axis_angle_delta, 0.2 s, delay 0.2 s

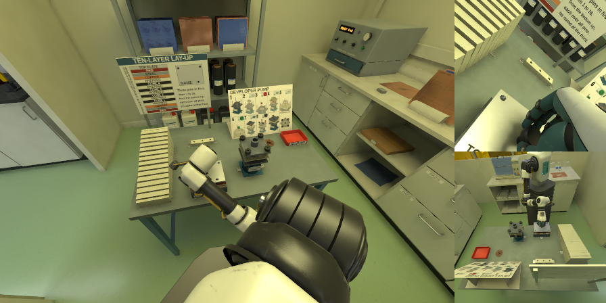R 402 -352 129, 0 -5 -100, 79 -61 3, 20, tips 15 30 123, 21 62 125, 3 67 126, -13 59 122, -28 61 109. Base. Head -52 46. Camera 41 -68 706, 43 -54 -72, -78 -62 0

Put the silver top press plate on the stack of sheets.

position: -0.4 0.0 0.1; gripper: 0.5; thumb: 0.3 3.2 -1.4; index: -0.1 -2.0 -0.9; middle: 0.2 -1.7 -0.8; ring: 0.0 0.1 0.0
